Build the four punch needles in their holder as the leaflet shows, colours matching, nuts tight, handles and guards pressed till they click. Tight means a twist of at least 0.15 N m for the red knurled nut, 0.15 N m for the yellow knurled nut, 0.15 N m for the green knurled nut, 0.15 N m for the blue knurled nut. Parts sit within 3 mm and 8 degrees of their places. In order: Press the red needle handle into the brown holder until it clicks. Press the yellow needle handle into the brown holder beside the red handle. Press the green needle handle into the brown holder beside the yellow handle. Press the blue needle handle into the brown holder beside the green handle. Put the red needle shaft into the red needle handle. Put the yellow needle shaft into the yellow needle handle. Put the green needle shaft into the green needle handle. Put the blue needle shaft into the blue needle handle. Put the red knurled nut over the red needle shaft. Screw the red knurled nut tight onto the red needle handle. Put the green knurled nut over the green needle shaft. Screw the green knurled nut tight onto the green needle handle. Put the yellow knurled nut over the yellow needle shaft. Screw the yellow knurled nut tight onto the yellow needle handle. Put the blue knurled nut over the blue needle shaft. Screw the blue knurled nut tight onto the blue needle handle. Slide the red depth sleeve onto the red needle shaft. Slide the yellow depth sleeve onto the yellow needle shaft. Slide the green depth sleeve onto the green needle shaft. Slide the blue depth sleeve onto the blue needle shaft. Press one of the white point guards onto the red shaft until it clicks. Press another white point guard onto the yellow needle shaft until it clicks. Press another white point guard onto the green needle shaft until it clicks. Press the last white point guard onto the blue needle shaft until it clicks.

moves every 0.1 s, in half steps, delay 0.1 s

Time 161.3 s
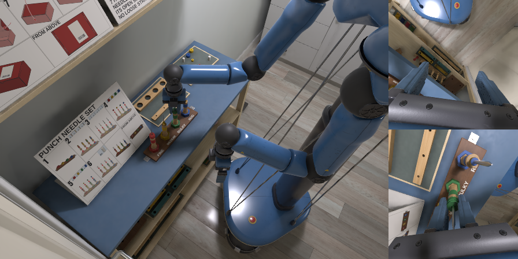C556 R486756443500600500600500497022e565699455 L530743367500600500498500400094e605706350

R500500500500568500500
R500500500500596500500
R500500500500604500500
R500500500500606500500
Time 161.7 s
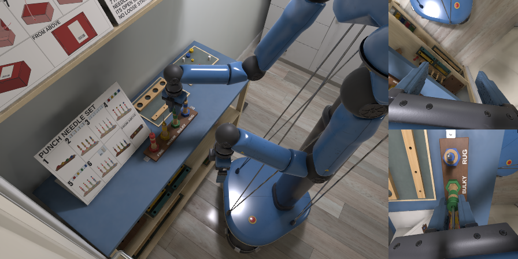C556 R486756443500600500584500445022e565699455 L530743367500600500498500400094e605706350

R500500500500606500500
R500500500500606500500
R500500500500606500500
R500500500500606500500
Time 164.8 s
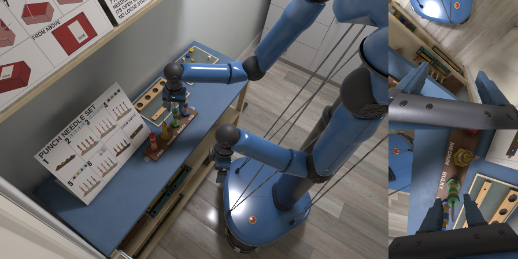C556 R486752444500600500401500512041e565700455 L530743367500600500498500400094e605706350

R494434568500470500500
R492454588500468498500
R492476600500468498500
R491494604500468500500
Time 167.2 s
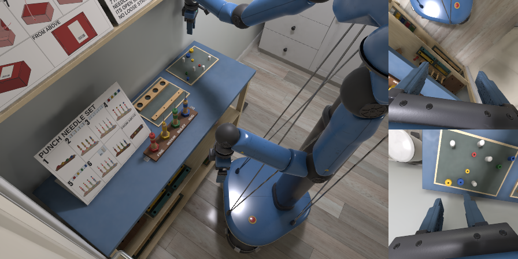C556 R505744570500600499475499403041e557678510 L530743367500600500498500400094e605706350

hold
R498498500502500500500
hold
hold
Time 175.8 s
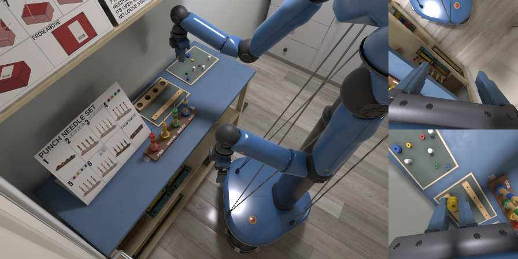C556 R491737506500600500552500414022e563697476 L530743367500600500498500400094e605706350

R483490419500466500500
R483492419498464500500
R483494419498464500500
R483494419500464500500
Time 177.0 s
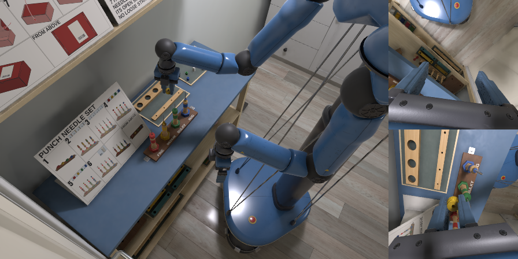C556 R479735451500600501598500481022e556695457 L530743367500600500498500400094e605706350

R487508419498464500500
R487508421500466502500
R489510434500472502500
R493508452498480500500
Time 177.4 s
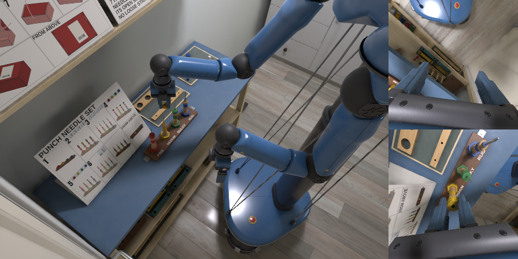C556 R476736433500600501600500508022e553693449 L530743367500600500498500400094e605706350

R497504475498488500500
hold
R500500500
hold
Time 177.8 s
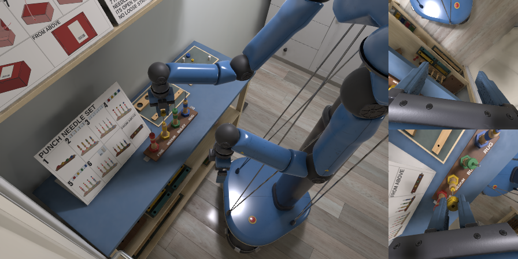C556 R475737427500600500598500518022e551691447 L530743367500600500498500400094e605706350

hold
R500500502
R498502502
R500512502
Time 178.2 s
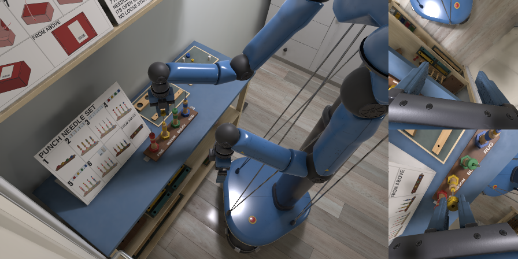C556 R475738427500600500598500518022e551691447 L530743367500600500498500400094e605706350

R500522502
R500536500
R500546500
R502550500
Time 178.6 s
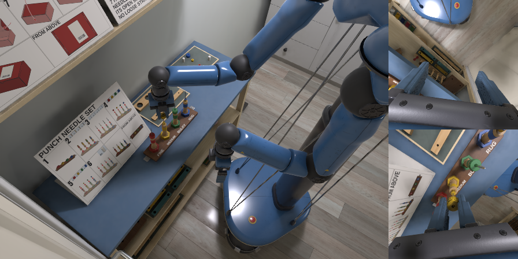C556 R474744427500600500598500518022e551691447 L530743367500600500498500400094e605706350

R502546500
R500536500
R500526500
R500512500
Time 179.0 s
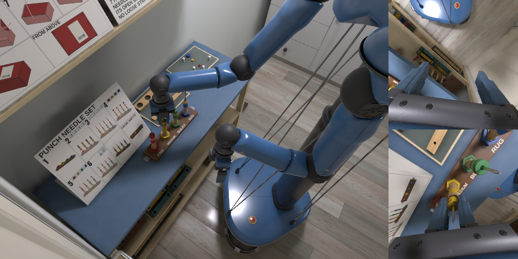C556 R474753427500600500598500518022e552692447 L530743367500600500498500400094e605706350

hold
hold
R500502500500544500500
R502502500500590500500
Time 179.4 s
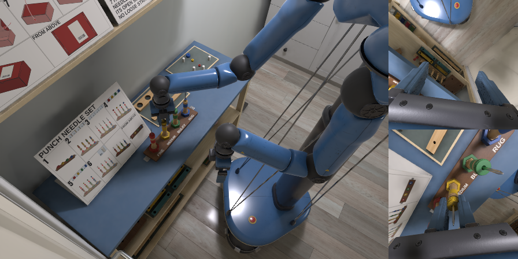C556 R474754427500600500599500513022e552692447 L530743367500600500498500400094e605706350

R502502500500604500500
R500502500500604500500
R500502500500606500500
R500502500500606500500
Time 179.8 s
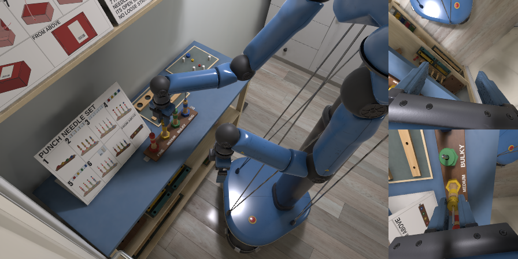C556 R475754427500600500579500439022e552692447 L530743367500600500498500400094e605706350

R500502500500604500500
R500502500500604500500
R500502500500606500500
R500502500500606500500
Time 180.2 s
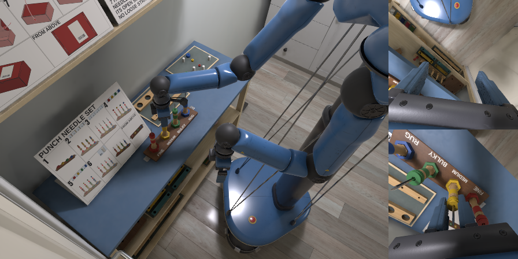C556 R475754427500600500511500401022e552692447 L530743367500600500498500400094e605706350

R500502500500606500500
R500502500500606500500
R500502500500604500500
R500502500500604500500
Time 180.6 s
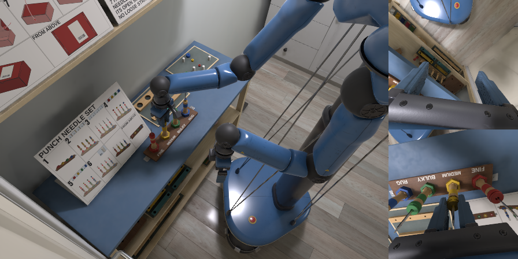C556 R475754427500600500436500423022e552692447 L530743367500600500498500400094e605706350

R500502502500606500500
R500502502500606500500
R500502502500606500500
R500502502500606500500
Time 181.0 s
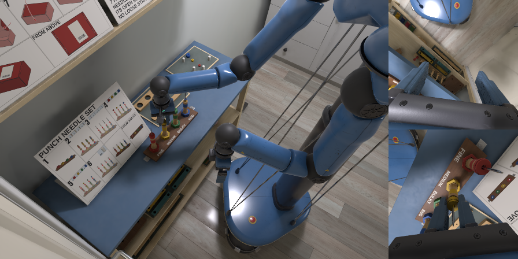C556 R474754427500600500400500493022e552692447 L530743367500600500498500400094e605706350

R500502502500606500500
R500502502500604500500
R500502502500604500500
R500502502500598500500
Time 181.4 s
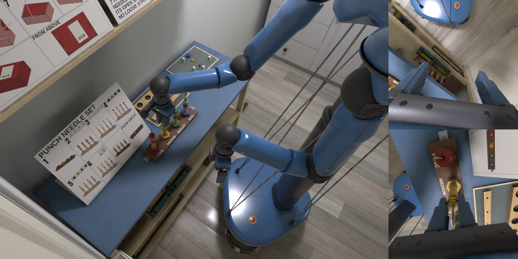C556 R474754427500600500425500567022e552692447 L530743367500600500498500400094e605706350

R502502502500562500500
hold
hold
hold
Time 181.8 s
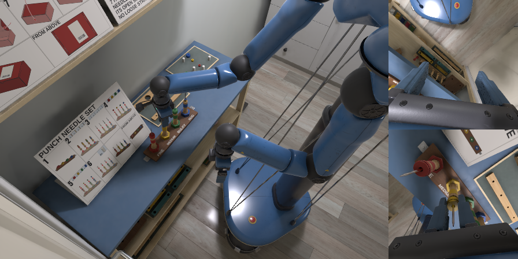C556 R474754427500600500455500589022e552692447 L530743367500600500498500400094e605706350

R502502500500502500510
R500502500500502500508
hold
hold
hold
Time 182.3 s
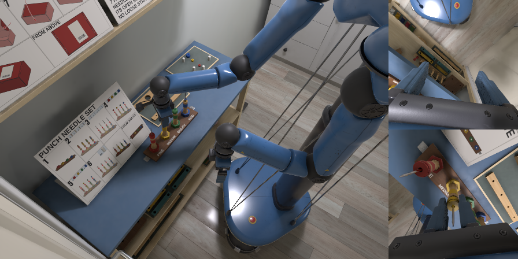C556 R474755427500600500455500589031e552692447 L530743367500600500498500400094e605706350

hold
R502498500500474500500
R502500500500430500500
R500500500500402500500
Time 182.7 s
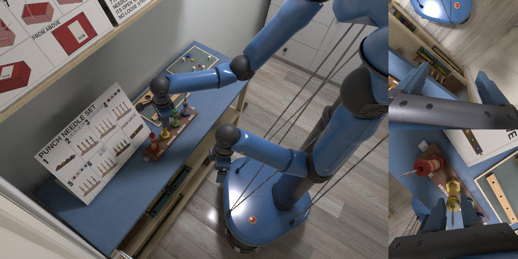C556 R474755427500600500448500585030e552692447 L530743367500600500498500400094e605706350

R500498500500392500500
R500498500500392500500
R500500500500392500500
R500500500500392500500
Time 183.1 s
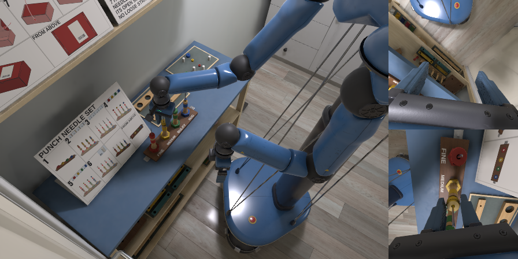C556 R474755427500600500403500523030e552692447 L530743367500600500498500400094e605706350

R500500500500392500500
R502500500500392500500
R502500500500392500500
R500500500500392500500
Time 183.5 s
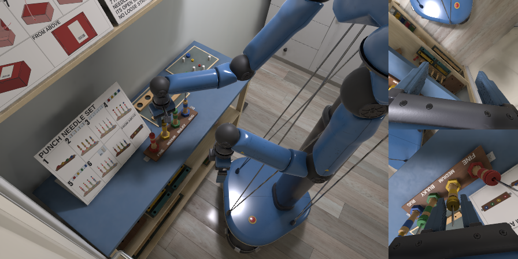C556 R474755427500600500418500443030e552692447 L530743367500600500498500400094e605706350

R500498500500392500500
R500498500500392500500
R500500500500390500500
R500500500500392500500
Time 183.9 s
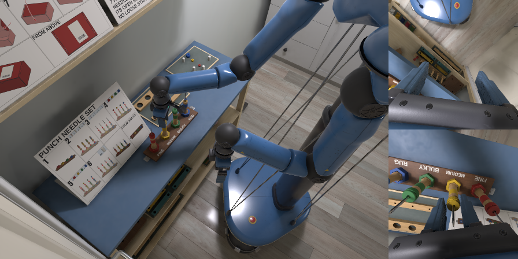C556 R474755427500600500487500401030e552692447 L530743367500600500498500400094e605706350

R500500500500392500500
R502500500500392500500
R502498500500392500500
R500498500500392500500
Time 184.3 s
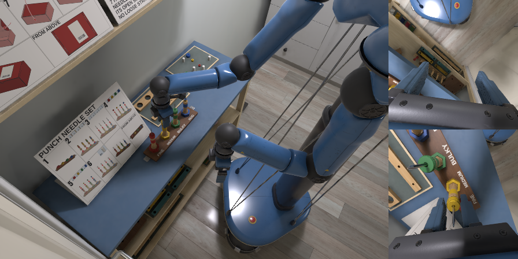C556 R475755427500600500565500424030e552692447 L530743367500600500498500400094e605706350

R500500500500392500500
R500500500500392500500
R500500500500392500500
R500500500500392500500
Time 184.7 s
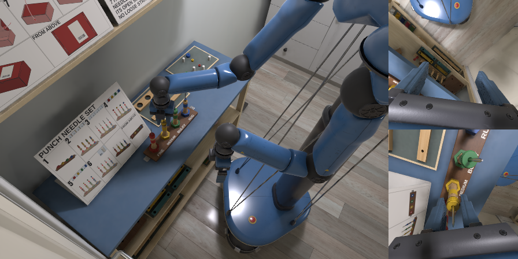C556 R475755427500600500600500498030e552691447 L530743367500600500498500400094e605706350

R500500500500392502500
R500498500500392502500
R502498500500392500500
R502500500500392500500
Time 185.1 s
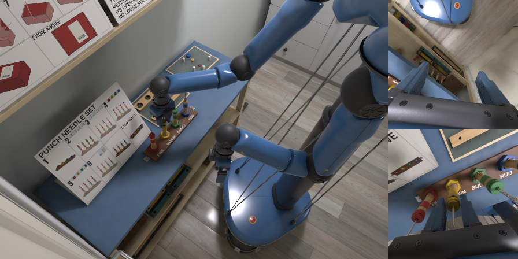C556 R474755427500600500568500573030e552692447 L530743367500600500498500400094e605706350

R500500500500392500500
R500500500500418500500
R500500500500462500500
hold
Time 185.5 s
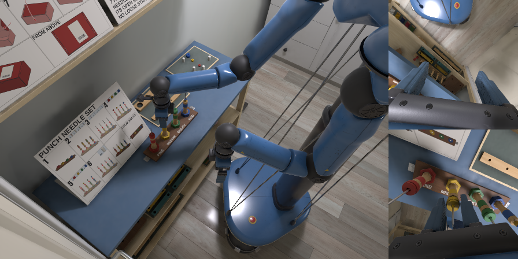C556 R475755427500600500500500600030e552692447 L530743367500600500498500400094e605706350

hold
R500498500500500500482
hold
hold
hold
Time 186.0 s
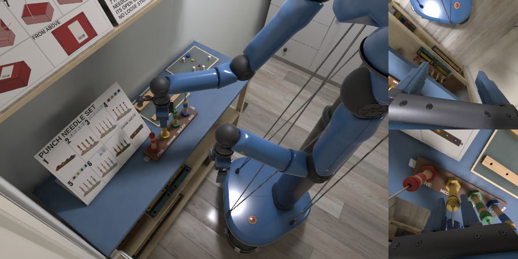C556 R475755427500600500495500600030e552692447 L530743367500600500498500400094e605706350

hold
hold
R500500500500526500500
R500500500500570500500
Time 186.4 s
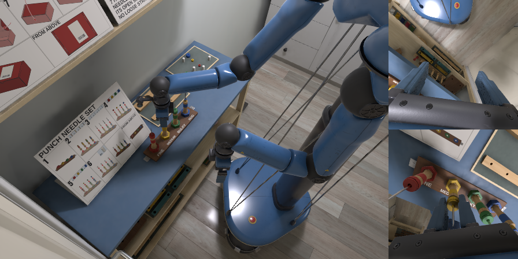C556 R475755427500600500498500600024e552692447 L530743367500600500498500400094e605706350

R500500500500598500500
R500500502500608500500
R500500502500608500500
R500500502500608500500
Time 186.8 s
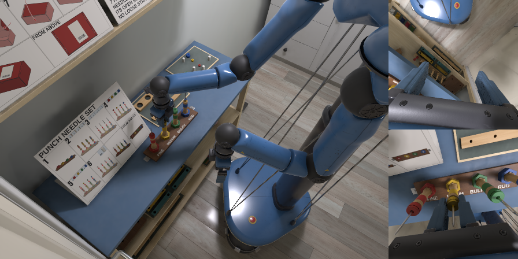C556 R475755427500600500566500575024e552692447 L530743367500600500498500400094e605706350

R500500500500608500500
R500500500500608500500
R500500502500608500500
R502500502500608500500
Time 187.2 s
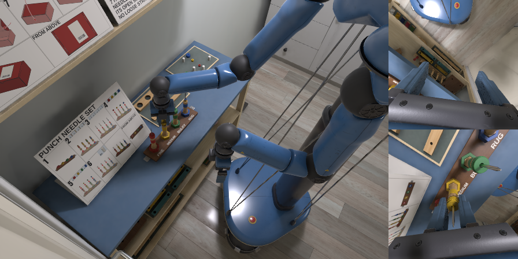C556 R474755427500600500600500501024e552692447 L530743367500600500498500400094e605706350

R502500502500608500500
R500500502500608500500
R500500502500608500500
R502500500500608500500
